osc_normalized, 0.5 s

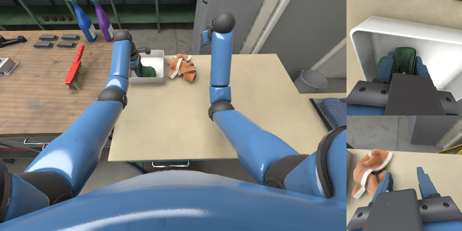R 752 -223 994, 67 -4 -74, 13 -98 17, 54. L 729 151 829, 5 -16 -99, 100 -6 6, 45. Base. Camera 96 -4 1429, 48 -3 -88, -6 -100 0

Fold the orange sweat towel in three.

[0.000, 0.000, 0.000, 0.000, 0.000, 0.000, -0.15, 0.004, 0.056, 0.019, 0.000, 0.000, 0.000, -0.20, 0.000, 0.000, 0.000]
